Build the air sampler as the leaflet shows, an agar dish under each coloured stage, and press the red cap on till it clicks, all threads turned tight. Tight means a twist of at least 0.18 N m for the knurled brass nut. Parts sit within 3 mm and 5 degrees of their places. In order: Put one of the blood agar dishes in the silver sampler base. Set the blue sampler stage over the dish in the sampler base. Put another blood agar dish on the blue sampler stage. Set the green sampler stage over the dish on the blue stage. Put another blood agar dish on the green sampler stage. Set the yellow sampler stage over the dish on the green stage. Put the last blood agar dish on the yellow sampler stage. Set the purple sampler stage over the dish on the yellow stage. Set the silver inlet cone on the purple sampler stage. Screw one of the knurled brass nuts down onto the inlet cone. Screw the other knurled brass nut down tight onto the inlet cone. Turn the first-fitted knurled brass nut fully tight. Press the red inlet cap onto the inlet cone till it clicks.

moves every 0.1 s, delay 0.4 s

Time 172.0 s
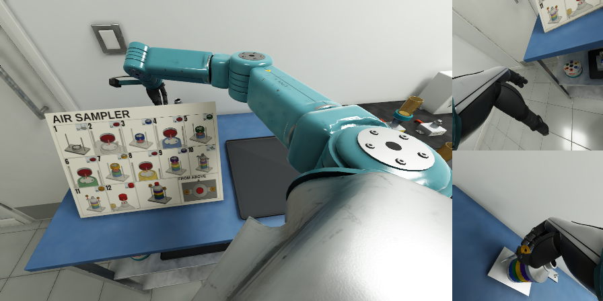C545 R440587393500600500500500600018t515530624i522562626m504563625e514540349 L413615235505600496580494440096t515512623i521394624m504394625e456612175 E447546

R501499500500508500500
hold
Rt503511497i499492497m500496499
Rt502509498i499493498m500497499
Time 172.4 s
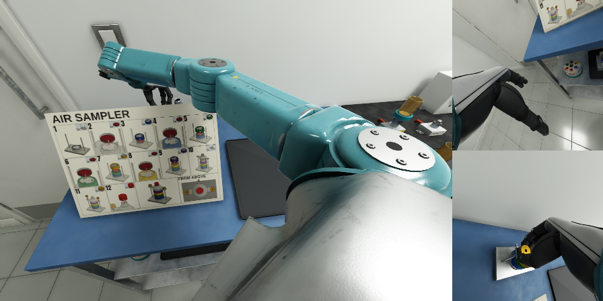C545 R440587393500600500552500586018t515530624i522562626m504564625e494540339 L413615235505600496580494440096t515512623i521394624m504394625e456612174 E447546

R501499500500499500500t500504499i500497499m500499499
R500499500500497500500t499500500i501500500m500501500
R500499500500489500500t500499500i500501500m500502500e517497513
R500499500500478500500t500499500i500502500m500502500
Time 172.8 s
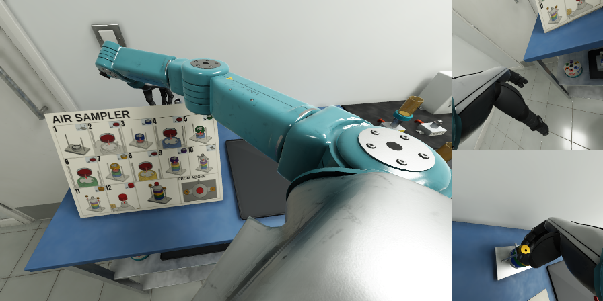C545 R440587393500600500554500584018t516530624i522562625m504564625e490539336 L413615235505600496580494440096t515512623i521394624m504394625e456612174 E447546

R501501499500464500500t500498500i499502500m500502500
R501501499500452500500t500498500i500502500m500502500
R501501498499446500500i500502500m500501500
R501500498499444500500e550500515
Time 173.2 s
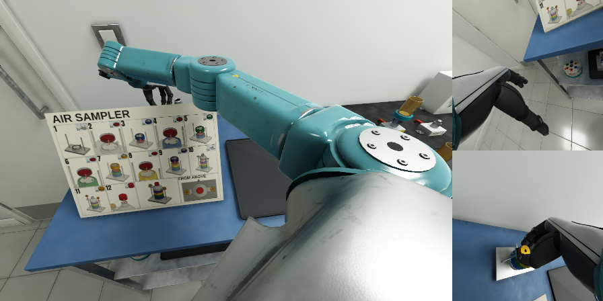C545 R440587394500600500544500590022t515528625i522564626m504565625e494539339 L413615235505600496580494440096t515512623i521394624m504394625e456612175 E447546

R500500499499445500500i500502500
R501500499499446501500i499502500
R501500500499449501500
R500499501500453501500
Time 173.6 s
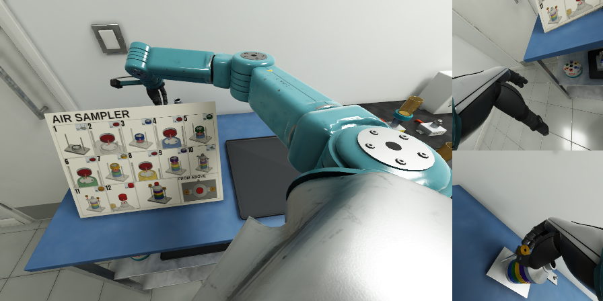C545 R440587393501600500476500597026t515526625i522566626m504567625e514540350 L413615235505600496580494440096t515512623i521394624m504394625e456612175 E447546

R500499501500456501500
R500500501500459501500
R501501501500461500500m501501501
R501500500500468500500
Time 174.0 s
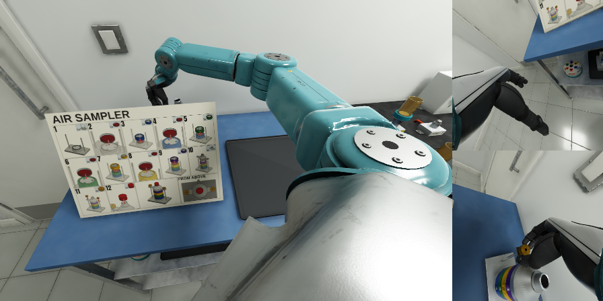C545 R440587392501600500415501553027t515526625i521568626m504567625e527541352 L413615235505600496580494440096t515512623i521394624m504394625e456612174 E447546

R500500499500483500500
R500500499501495500500
hold
hold
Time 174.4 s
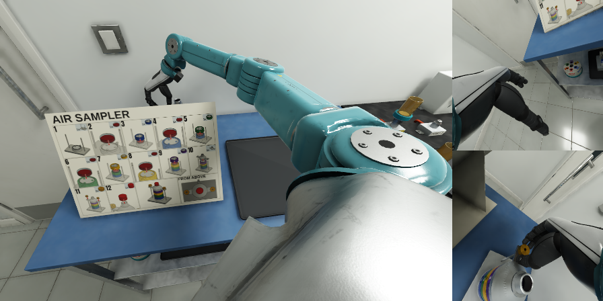C545 R441587393500600499400500497028t515526625i521568626m504568625e520544351 L413615235505600496580494440096t515512623i521394624m504394625e456612174 E447546

hold
R500500501500502500500t500506500i500494500m500494500
R500500501500505500500
R500500501500512500500t500505500i500493500m500494500
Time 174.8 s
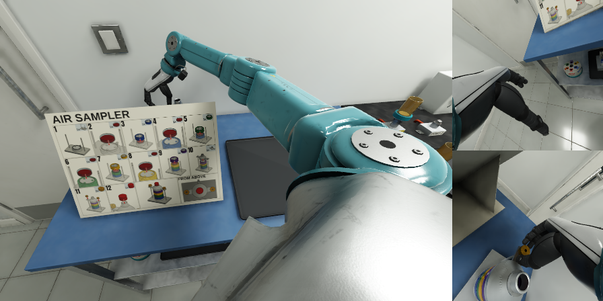C545 R440587392500600500401500488028t515526625i521568626m504568626e515543350 L413615235505600496580494440096t515512623i521394624m504394625e456612174 E447546

R500500500500521500500t500503499i500497499m500498499e525498507
R500500500500531500500t501510497i499494498m500497498
R500501500500539500500t502516495i499491496m500496497
R499500500500542500500t502516495i499489496m500495497
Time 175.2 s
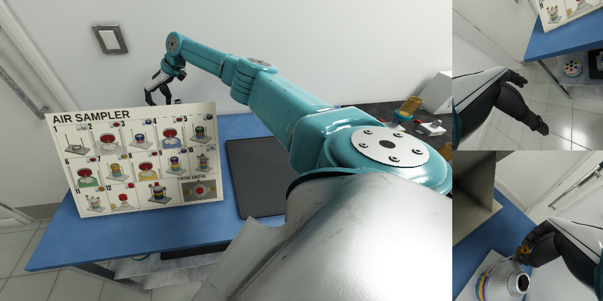C545 R440587393500600500400500493021t515529625i521564626m504564626e516543350 L413615235505600496580494440096t515512623i521394624m504394625e456612174 E447546

R499500500500544501500e502501501
R499500501500545501500
R499500501500549501500
R499499501500554500500
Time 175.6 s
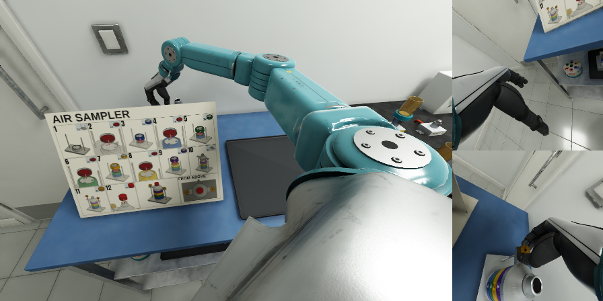C545 R440587393501600500408501540018t515531624i521563625m504564625e526542352 L413615235505600496580494440096t515512623i521394624m504394625e456612175 E447546

R499499502500556500500
R499499502501555500500
R500499502501548500500
R500499501500539500500
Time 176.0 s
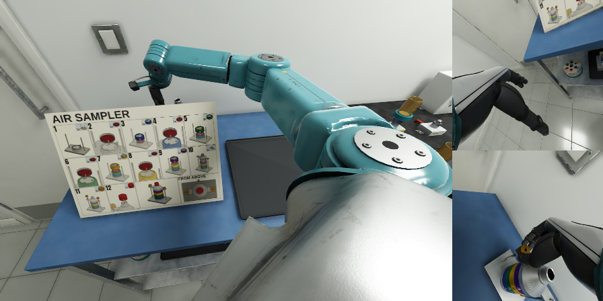C545 R440587393500600500455500589018t515531624i521563625m504564625e524542352 L413615235505600496580494440096t515512623i521394624m504394625e456612175 E447546

R500499502500534500500
R500499501501525500500
R500499500501512500500
hold
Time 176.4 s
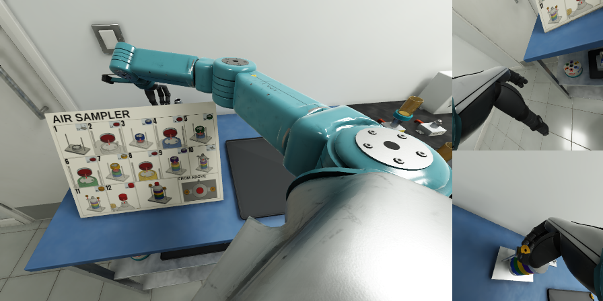C545 R440587393500600500528500596018t515530624i521563625m504563625e504542345 L413615235505600496580494440096t515512623i521394624m504394625e456612175 E447546

hold
hold
R500499500500499499500t502508498i500495499m500498500
R500499500500496499500t500499500i500499500m500499500
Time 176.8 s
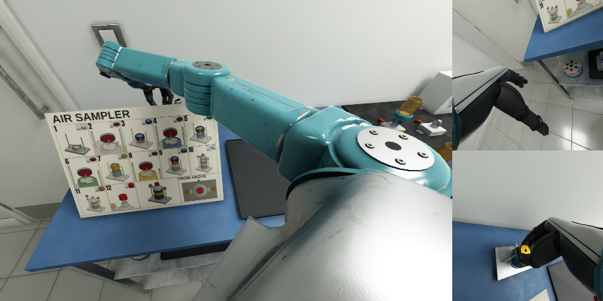C545 R440587393500600500555500584018t514530624i521562625m504563625e491540337 L413615235505600496580494440096t515512623i521394624m504394625e456612174 E447546

R500499500500488500500i500501500m500501500
R500500500500477501500t500499500i500501500m500502500e533501524
R500500499500463500500t500498500i500502500
R501501499499451500500i500502500m500502500
R501501499499445500500
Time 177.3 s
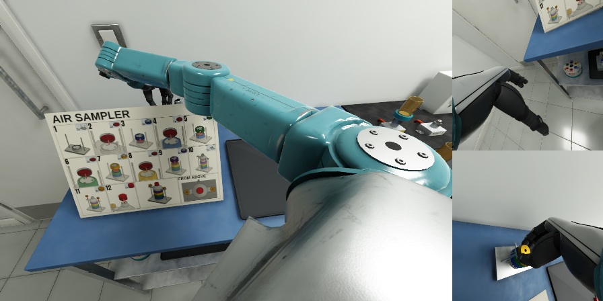C545 R440587393501600500552500585020t514529624i521563626m504564625e491540337 L413615235505600496580494440096t515512623i521394624m504394625e456612175 E447546

R501500499499444500500t500499500i500502500e549502515
R501500498499445500500
R501500499499447501500
R501500500500450501500
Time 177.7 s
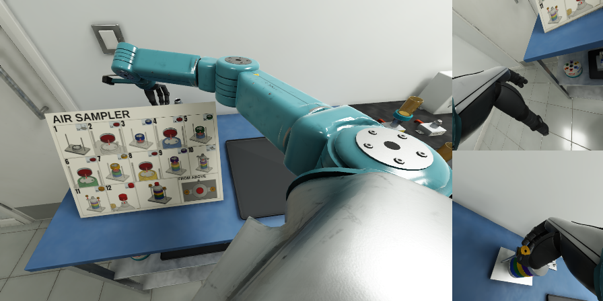C545 R440587393501600500504500600024t514527624i521565625m504566625e509542348 L413615235505600496580494440096t515512623i521394624m504394625e456612175 E447546

R501500501500453501500t501500500
R501500501499456501500m500501500
R500500500499459500500
R500500501500461500500
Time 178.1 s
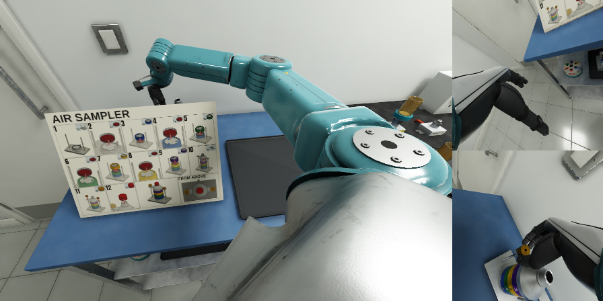C545 R440587392501600500431501572026t514526624i521567626m504567625e526543352 L413615235505600496580494440096t515512623i521394624m504394625e456612175 E447546

R500500500501469501500
R500500499501484501500
Ri500501500
R501500500500500499500
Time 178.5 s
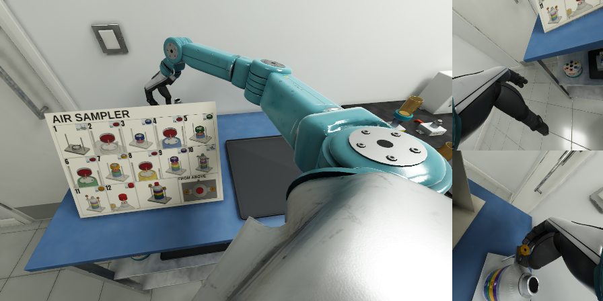C545 R440587393501600499401501516027t515526624i521567626m504568625e523545351 L413615235505600496580494440096t515512623i521394624m504394625e456612174 E447546

hold
hold
R500500500500502500500t500505500i500494500m500495500
R500500500500505500500
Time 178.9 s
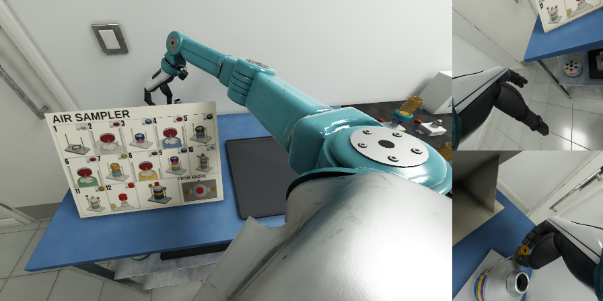C545 R440587393499600500401499487027t515526624i521567626m504568625e514544349 L413615235505600496580494440096t515512623i521394624m504394625e456612175 E447546

R500501500500512500500t500505500i500494500m500495500e517500505
R500501500500521500500t500502499i500498499m500499499
R500500500500532500500t501509498i499495498m500498499
R499501501500540500500t502514496i499491497m500496498
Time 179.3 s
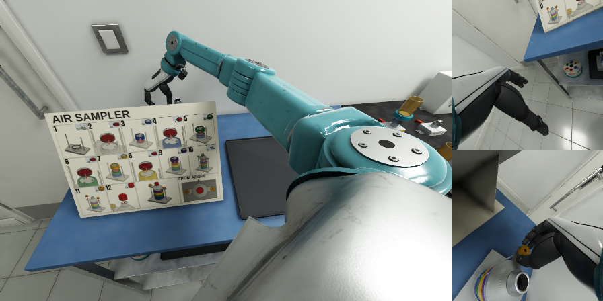C545 R440587393500600500401500489025t515527624i521567626m504567625e515544349 L413615235505600496580494440096t515512623i521394624m504394625e456612175 E447546

R499500500500544500500t502515495i499490497m500495498
R499500500500547500500t502516495i499489497m500494498e501507499
R499500501500550501500
R499500502500553501500t503514496
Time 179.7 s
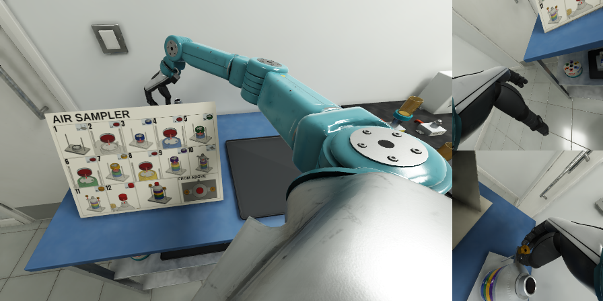C545 R440587393501600500402501519020t514529624i521563625m504564625e524544352 L413615235505600496580494440096t515512623i521394624m504394625e456612175 E447546

R499500502500555500500
R499500502501556500500
R500500501501554500500e450493483
R500500501500545500500
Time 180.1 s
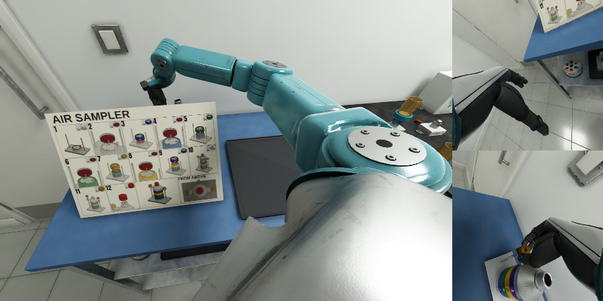C545 R440588392501600500435501576018t514531624i521563625m503564625e525545352 L413615235505600496580494440096t515512623i521394624m504394625e456612174 E447546

R500499501500537500500
R500499501500532500500
R500500500500521499500
R500500500501509499500t501516496m501496499
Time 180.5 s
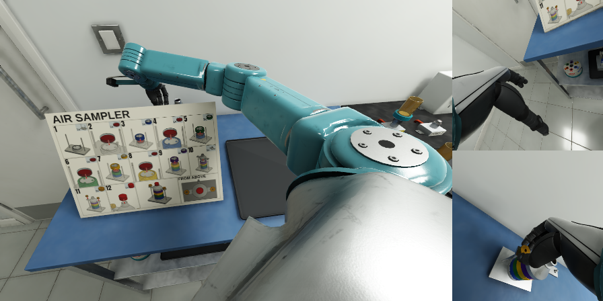C545 R440588393500600500510500600018t515530624i521562625m503563625e508544347 L413615235505600496580494440096t515512623i521394624m504394625e456612174 E447546

hold
Rt501514496i500491497
Rt501511497i500493498m500497499
R500500500500499500500t500505499i500497499m500498499
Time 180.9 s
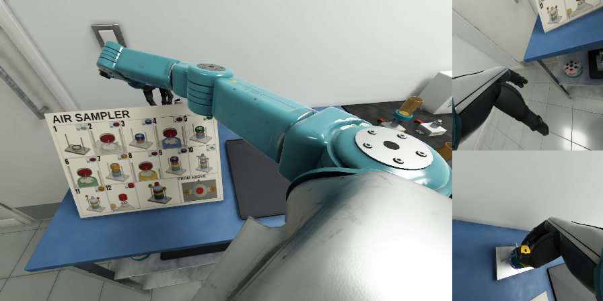C545 R440587393500600499553500585018t515530624i521562625m503563625e491541337 L413615235505600496580494440096t515512623i521394624m504394625e456612174 E447546

R500500500500497500500t500499500i499500500m500501500
R500500500499489500500t500499500i499501500
R500500500499480500500t500498500i500502500m500502500
R500500500500466501500t500498500i500502500m500502500e546506527
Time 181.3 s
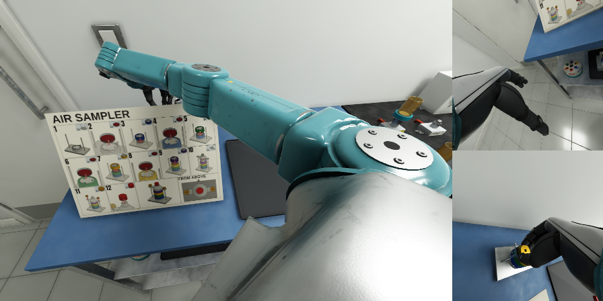C545 R440587393500600500554499584018t515530624i521563626m504564626e490541336 L413615235505600496580494440096t515512623i521394624m504394625e456612175 E447546

R500501499500453501500t500497500i500503500m500503500
R501501498499446500500
R501500498499444500500e550501517
R501499499499445500500
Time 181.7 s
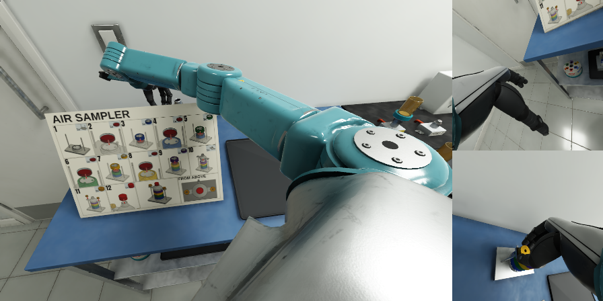C545 R439587393500600500535500594023t515528625i521565626m504566626e496543341 L413615235505600496580494440096t515512623i521394624m504394625e456612174 E447546

R501500499499446500500
R501499500500449501500t500501500
R501499501500453502500
R500499501499455501500
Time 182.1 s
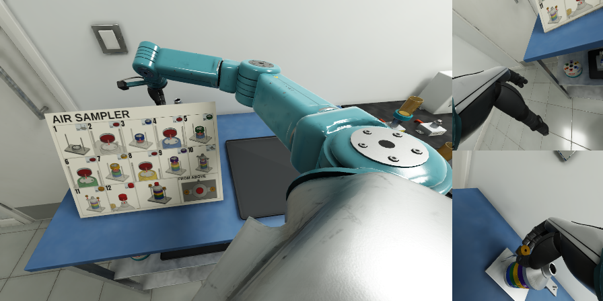C545 R440587393501600500458501591028t515525625i521568626m504568626e518544350 L413615235505600496580494440096t515512623i521394624m504394625e456612174 E447546

R500500501499458500500
R500500501500460500500
R500500500501467501500
R500500499500482501500
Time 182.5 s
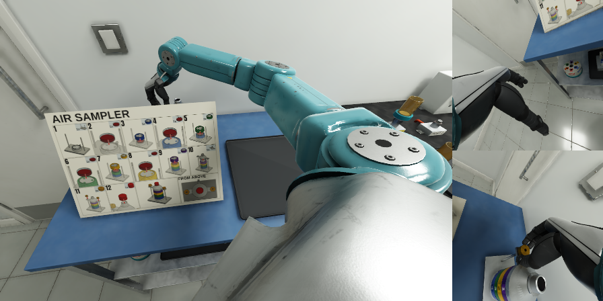C545 R440587392501600500408501540027t515526625i521568626m504568626e527545352 L413615235505600496580494440096t515512623i521394624m504394625e456612175 E447546

hold
R501500500501499499500
hold
hold
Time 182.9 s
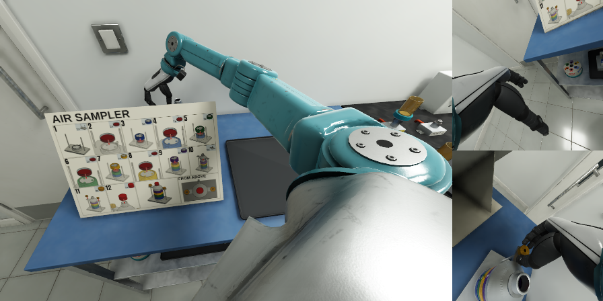C545 R440587393500600500401500489027t515526625i521568626m504568626e516545350 L413615235505600496580494440096t515512623i521394624m504394625e456612175 E447546

R500500501500502500500t500506500i500494500m500494500
R499500501500506500500i500493500
R499501500500513500500t500506500m500494500
R500501500500521500500t500505499i500497499m500499499e525502506
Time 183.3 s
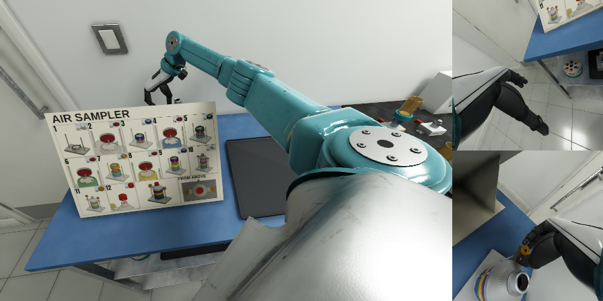C545 R441587392500600500401500487027t515526625i521568626m504568626e514544349 L413615235505600496580494440096t515512623i521394624m504394625e456612175 E447546

R500501500500531500500t502511496i500494497m501498498
R500501500500540500500t503515495i500491497m501497498
R499501500500545501500t502515495i499490497m500496498
R498500500500547501500
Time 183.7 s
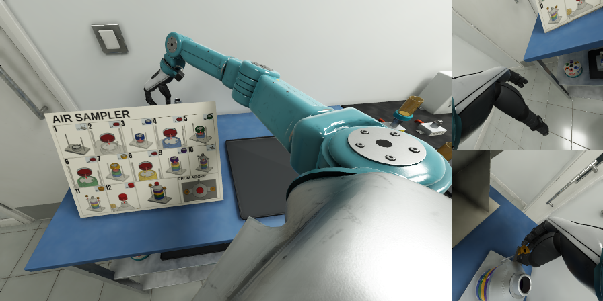C545 R440587393501600500400501501020t514528625i521563626m504563626e517545350 L413615235505600496580494440096t515512623i521394624m504394625e456612175 E447546

R498500501500549501500i499490496m500495498
R499500501500552500500t503515496
R499500501500555500500
R499499502500557500500
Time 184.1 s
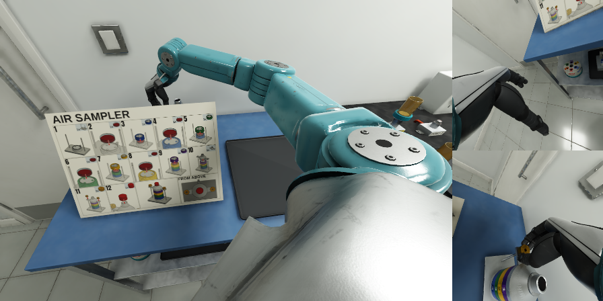C545 R440588393501600500417500556018t514531624i521563626m504564625e527545352 L413615235505600496580494440096t515512623i521394624m504394625e456612174 E447546

R499499502500554500500
R500499501501545500500
R500499501501537500500
R500499501500533500500t505516495i499491498m500496499
